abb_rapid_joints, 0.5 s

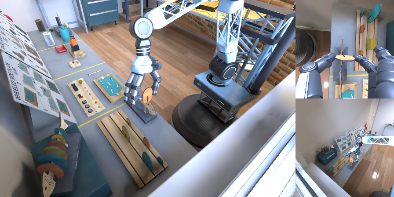R joints 10 14 6 96 23 67 -19, 694 58 923, 9 37 -92, 99 10 14, 52, tips 0 -39 176, 30 96 176, 0 36 178, -30 95 176. Torso joints 182. Camera 985 522 1439, -38 -60 -71, -86 52 2
MoveAbsJ [9.7,13.9,6.5,96.3,22.6,67.1,-19.0], vmax, fine, tool0;
g_MoveTo 51.8;
Set_thumb [0.0,-39.4,175.7];
Set_index [30.3,95.9,176.2];
Set_middle [0.0,35.7,177.7];
Set_ring [-30.3,95.1,175.9];
Set_torso [182.4];

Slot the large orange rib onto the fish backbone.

MoveAbsJ [9.6,14.4,6.5,97.2,22.5,65.8,-19.4], vmax, fine, tool0;
g_MoveTo 37.3;
Set_thumb [0.0,-18.8,170.8];
Set_index [30.3,95.8,176.3];
Set_middle [0.0,5.8,169.2];
Set_ring [-30.3,94.9,176.0];
